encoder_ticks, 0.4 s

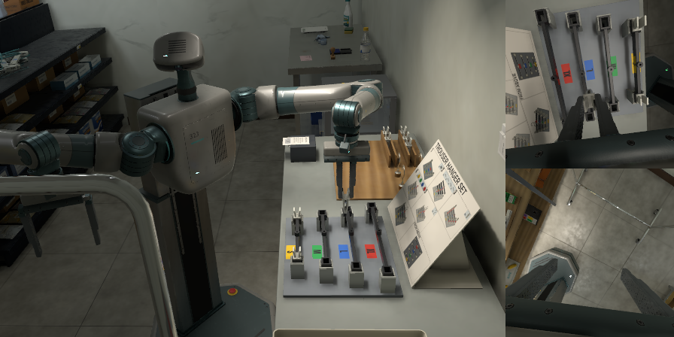R joints 61 124 -42 128 -64 97 -135, 221 -567 283, 0 0 -100, -54 -84 0, 128. L joints 95 34 -80 108 98 -101 22, 560 144 198, -1 1 -100, -80 -61 0, 22. Torso joints 692. Base. Camera 1255 -946 974, -62 63 -47, 74 67 -8
2743,3460,1565,3504,1324,3157,510,128,3126,2438,1133,3275,3161,902,2298,22,692,0,0,2048

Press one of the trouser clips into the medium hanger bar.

2742,3460,1569,3503,1327,3159,510,128,3130,2267,1121,3133,3138,917,2329,0,690,0,0,2048
